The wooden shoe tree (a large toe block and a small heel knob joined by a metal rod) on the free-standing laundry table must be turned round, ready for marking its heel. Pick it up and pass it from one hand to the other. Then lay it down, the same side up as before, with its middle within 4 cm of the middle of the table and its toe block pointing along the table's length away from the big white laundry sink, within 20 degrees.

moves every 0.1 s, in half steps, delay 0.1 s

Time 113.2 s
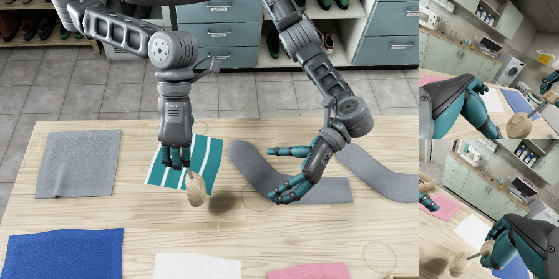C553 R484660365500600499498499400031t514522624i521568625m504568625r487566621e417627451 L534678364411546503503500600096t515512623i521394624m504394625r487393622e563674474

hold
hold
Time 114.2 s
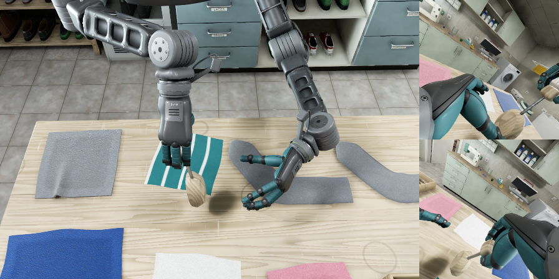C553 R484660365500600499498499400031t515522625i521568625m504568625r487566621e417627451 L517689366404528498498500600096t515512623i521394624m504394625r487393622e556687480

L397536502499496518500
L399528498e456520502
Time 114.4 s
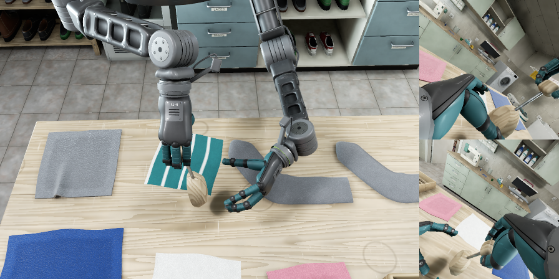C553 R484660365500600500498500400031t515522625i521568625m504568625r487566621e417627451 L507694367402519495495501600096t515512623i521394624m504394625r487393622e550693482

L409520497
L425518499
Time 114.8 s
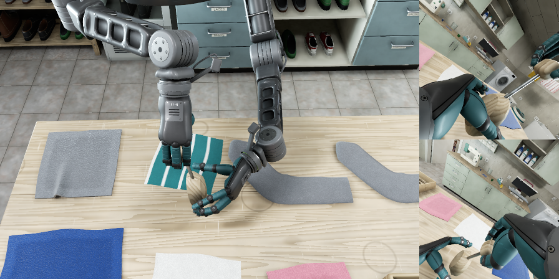C553 R484660365500600499498499400031t515522625i521568625m504568625r487566621e417627451 L489698366402518495495501600096t515512623i521394624m504394625r487393622e542696482

L484504498
L494502499
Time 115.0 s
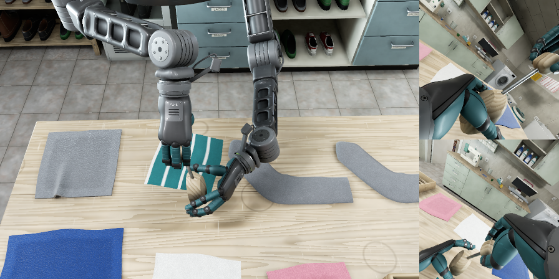C553 R484660365500600499498499400031t515522625i521568625m504568625r487566621e417627451 L486699366402518495495501600096t515512623i521394624m504394625r487393622e540697482

hold
hold
Lt500496501i500505501m500505500r500505500
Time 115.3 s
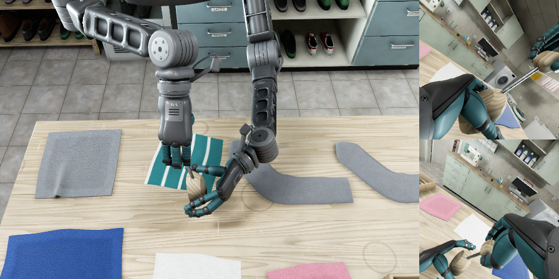C553 R484660365500600499498499400031t515522625i521568625m504568625r487566621e417627451 L486699366402518495495501600096t515512623i521394624m504394625r487393622e539697482

hold
Lt500496501i500507501m500505500r500505500
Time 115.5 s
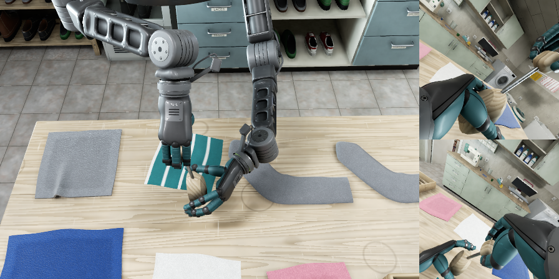C553 R484660365500600499498499400031t515522625i521568625m504568625r487566621e417627451 L486699366402518495495501600096t515510624i521398625m504397625r488396622e539697482

Lt500494500i500505500m500505500r500505500
Lt500494500i500505500m500505500r500505500
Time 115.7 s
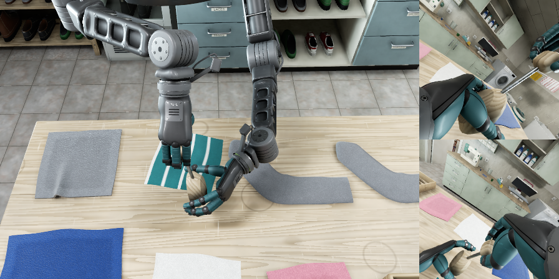C553 R484660365500600499498499400031t515522625i521568625m504568625r487566621e417627451 L486699366402518495495501600092t515507624i521402626m504399625r488399622e539697482

Lt500495500i500504500m500505500r500505500
Lt500495500i500505500m500505500r500505500
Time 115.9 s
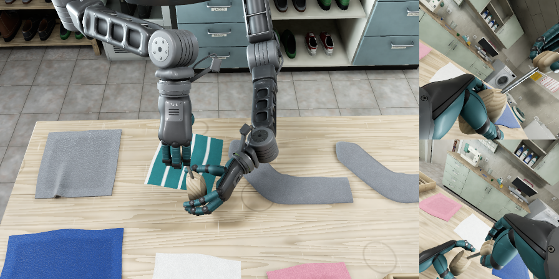C553 R484660365500600499498499400031t515522625i521568625m504568625r487566621e417627451 L486699366402518495495501600084t515503624i521405625m504403625r488403622e539697482

Lt500494500i500505500m500505500r500505500
Li500504500m500505500r500505500
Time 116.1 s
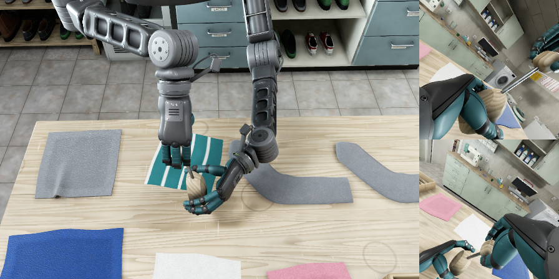C553 R484660365500600499498499400031t515522625i521568625m504568625r487566621e417627451 L486699366402518495495501600078t515500624i521408626m504406625r488406622e539697482

Rt502517496r501500500 Lt500495500i500504500m500505500r500505500
Lt500495500i500504500m500505500r500505500
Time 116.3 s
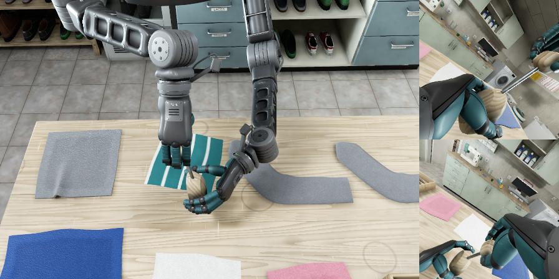C553 R484660365500600499498499400031t515522625i521568625m504568625r487566621e417627451 L486699366402518495495501600072t515497624i521411626m504409625r488409622e539697482

Lt500495500i500504500m500505500r500505500
Lt500495500i500505500m500505500r500505500
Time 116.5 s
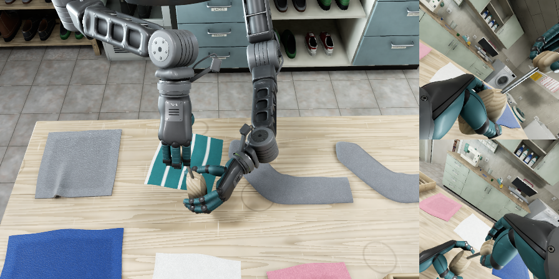C553 R484660365500600499498499400031t515522625i521568625m504568625r488566621e417627451 L486699366402518495495501600066t515494624i521413625m504412625r488412622e539697482

Lt500495500i500505500m500505500r500505500
Lt499500500i500505500m499500500r499500500
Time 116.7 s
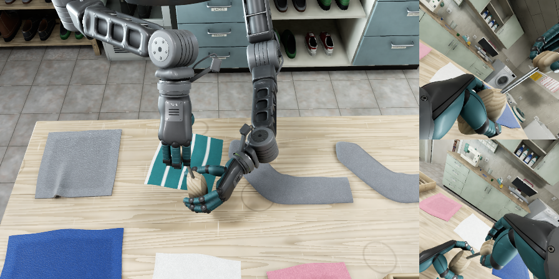C553 R484660365500600499498499400031t515522625i521568625m504568625r488566622e417627451 L486699366402518495495501600061t515492624i521416625m504415625r488415622e539697482

Li500505500m500498500r500499500
Lt500499500i501500500m500501500r501500500
Lt501484499i500506499m500506499r500502500
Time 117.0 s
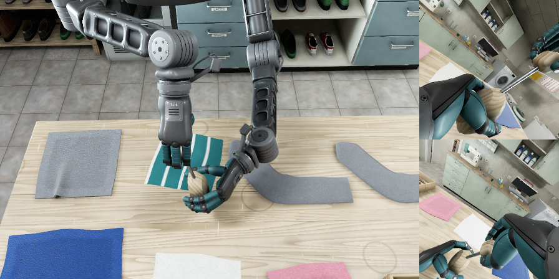C553 R484660365500600500498500400031t515522625i521568625m504568625r488566622e417627451 L486699366402518495495501600060t515492624i521419626m504415625r487415622e539697482

Lt502470495i499514498m500510498r500504500
Lt503463491i499521496m500511498r500505500
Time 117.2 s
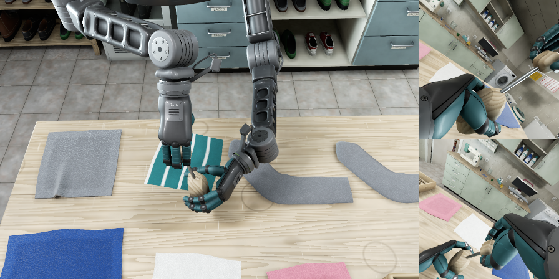C553 R484660365500600500498500400031t515522625i521568625m504568625r488566622e417627451 L486699366402518495495501600056t515489624i521420625m504417625r488415622e539697482

Lt502470492i499521496r500506500
Lt502470492i499525495m500512498r500507499
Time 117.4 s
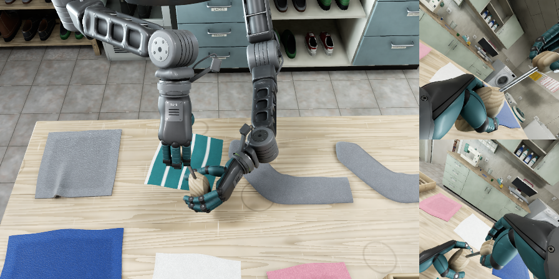C553 R484660365500600499498499400031t515522625i521568625m504568625r488567622e417627451 L486699366402518495495501600045t516481623i521421625m504421624r487417622e539697482

Li499525495
Lr501507499
Lt502469492
